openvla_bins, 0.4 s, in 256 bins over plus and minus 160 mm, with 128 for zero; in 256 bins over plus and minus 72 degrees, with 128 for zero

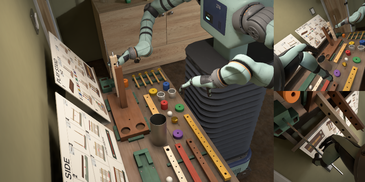R -150 -156 1329, -96 -5 26, -23 64 -74, 10, tips 14 23 90, 14 56 91, 5 36 63. L 213 6 930, -3 55 84, 98 17 -8, 81, tips 13 10 103, 18 -89 104, 3 -90 105. Base. Camera 882, -9 -76 -64

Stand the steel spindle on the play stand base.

128 128 128 128 128 128 9 128 132 128 128 124 128 128 128 128 128 128 128 128 128 128 255 128 128 128 128 128 128 128 128 128 128 128 128
